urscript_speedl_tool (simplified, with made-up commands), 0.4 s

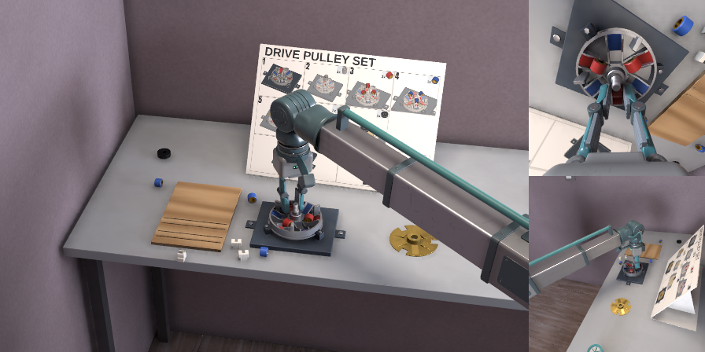R 54 1127 1488, 0 100 0, -94 0 -34, 19. Base. Camera 1185, 0 58 82, 100 0 0

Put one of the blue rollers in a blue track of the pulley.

speedl(in_tool([0.030, 0.038, -0.078, 0.00, 0.00, 0.23]), a=5)
rq_move(175)
set_base([0.000, 0.000, 0.000])
